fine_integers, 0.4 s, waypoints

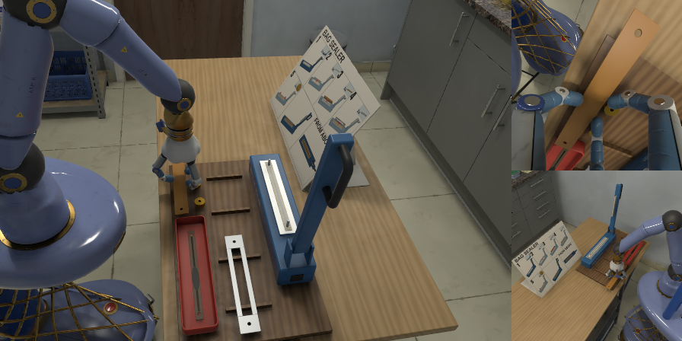R 322 221 40, 0 0 -100, 92 38 0, 37, tips 0 -30 134, 21 13 132, -21 13 132. Base. Camera 619 -518 818, -11 72 -68, 97 21 7
32171,22061,4008,-17429,-26095,-26,3706,0,-2994,13379,2100,1297,13165,-2139,1288,13156,0,0,0

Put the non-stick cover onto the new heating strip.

32149,22058,4668,-17419,-26095,8,2234,0,-2297,13046,1900,842,12996,-2028,746,12979,41,22,0
